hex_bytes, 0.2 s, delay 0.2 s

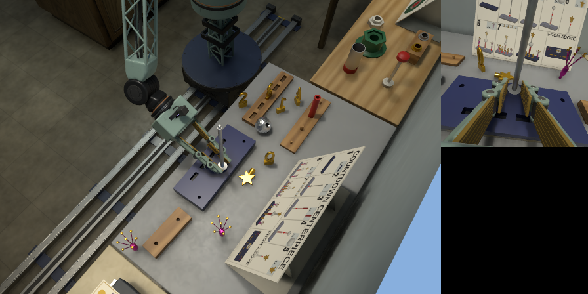R -40 1016 505, 69 49 -53, -60 -2 -80, 32. Base. Camera 1077, -3 87 48, 100 4 0

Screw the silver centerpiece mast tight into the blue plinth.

8027EE80169F8038D8FF1800800800
